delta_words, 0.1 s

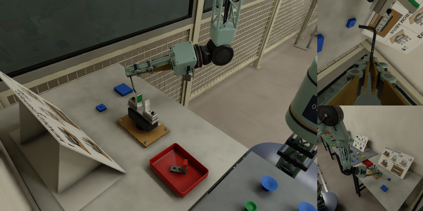R -87 479 765, -97 22 -11, -11 -79 -60, 4. Camera 635, 2 64 76, 100 -3 0

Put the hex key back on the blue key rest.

R left 1 down 1 away 7 tipaway 20 ccw 4 tipright 5 close 4
